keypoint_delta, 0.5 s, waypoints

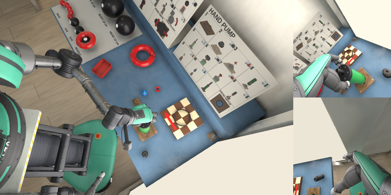R -165 818 -111, 57 65 50, 13 53 -84, 96, tips 15 -12 123, 21 106 124, 4 106 125, -13 107 122, -28 104 102. L -11 812 151, -1 100 2, -95 0 -31, 52, tips 15 -13 124, 24 -80 125, 6 -80 125, -10 -43 56, -22 -42 51. Camera 1759, 0 95 31, 100 0 0

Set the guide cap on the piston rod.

R501500500t500500500 L498502499515501539489501466t501484498i499510499m500507499r500500500l500500500
